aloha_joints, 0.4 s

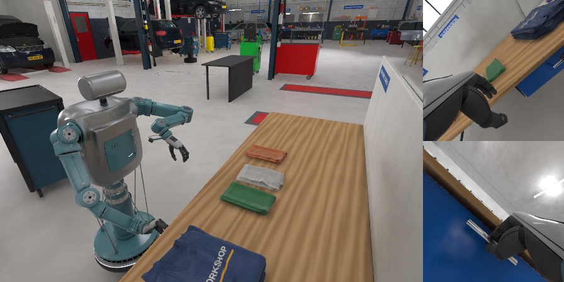R joints 36 17 -77 46 -95 -74 152, 590 -187 724, 95 0 -32, 32 0 95, 0, tips 16 39 123, 21 50 125, 7 48 123. L joints 78 42 -82 139 27 -98 88, 449 129 931, 17 0 -99, -99 0 -17, 50, tips 15 -14 124, 21 -79 126, 4 -79 126. Torso joints 263. Base. Camera 1157 -796 1623, -42 78 -45, 89 46 -3
[1.370, 0.739, -1.435, 2.429, 0.480, -1.718, 1.539, 0.52, 0.015, -0.014, 0.124, 0.021, -0.079, 0.126, 0.004, -0.079, 0.126, 0.635, 0.301, -1.349, 0.794, -1.653, -1.283, 2.648, 0.00, 0.016, 0.039, 0.123, 0.021, 0.050, 0.125, 0.007, 0.048, 0.123, 0.263, 0.000, 0.000, 0.000]

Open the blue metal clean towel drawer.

[1.369, 0.740, -1.436, 2.435, 0.477, -1.721, 1.541, 0.52, 0.015, -0.014, 0.124, 0.021, -0.079, 0.126, 0.004, -0.079, 0.126, 0.595, 0.352, -1.349, 0.907, -1.655, -1.309, 2.591, 0.00, 0.020, 0.071, 0.107, 0.019, 0.027, 0.111, 0.005, 0.040, 0.118, 0.263, 0.000, 0.000, 0.000]
